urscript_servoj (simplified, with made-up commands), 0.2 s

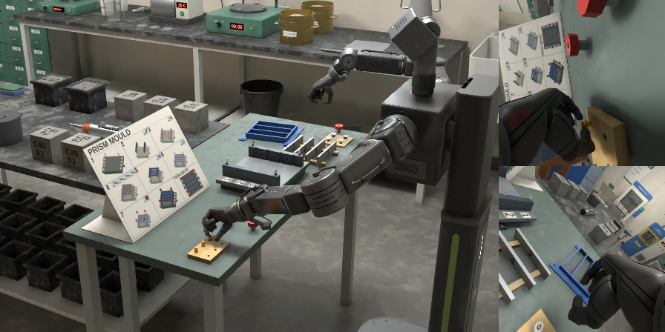R joints 84 79 -80 98 87 -57 4, 533 -404 956, 0 0 -100, 97 26 0, 11, tips 14 23 91, 14 56 91, 6 37 63, -8 34 56, -18 32 50. L joints 60 83 -89 113 6 -43 31, 506 447 824, 37 65 -67, -87 50 0, 7, tips 15 -25 90, 15 -54 92, 5 -36 62, -9 -34 56, -18 -33 50. Torso joints 655. Base. Camera -427 1887 1815, 44 -80 -41, -88 -48 -1
right: servoj([1.4726, 1.3814, -1.4005, 1.7075, 1.5177, -1.0022, 0.0726])
right: rq_move(221)
right: set_thumb([0.014, 0.023, 0.091])
right: set_index([0.014, 0.056, 0.091])
right: set_middle([0.006, 0.037, 0.063])
right: set_ring([-0.008, 0.034, 0.056])
right: set_little([-0.018, 0.032, 0.050])
left: servoj([1.0462, 1.4481, -1.5572, 1.9784, 0.0970, -0.7506, 0.5442])
left: rq_move(233)
left: set_thumb([0.015, -0.025, 0.090])
left: set_index([0.015, -0.054, 0.092])
left: set_middle([0.005, -0.036, 0.062])
left: set_ring([-0.009, -0.034, 0.056])
left: set_little([-0.018, -0.033, 0.050])
set_torso([0.655])
set_base([0.000, 0.000, 0.0000])

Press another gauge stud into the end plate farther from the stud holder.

right: rq_move(220)
right: set_thumb([0.015, 0.023, 0.091])
right: set_index([0.014, 0.055, 0.092])
right: set_middle([0.006, 0.037, 0.062])
right: set_ring([-0.008, 0.034, 0.055])
left: servoj([1.0418, 1.4465, -1.5586, 1.9746, 0.0899, -0.7477, 0.5507])
left: rq_move(249)
left: set_thumb([0.015, -0.028, 0.090])
left: set_index([0.016, -0.049, 0.092])
left: set_middle([0.005, -0.037, 0.062])
left: set_little([-0.017, -0.033, 0.050])
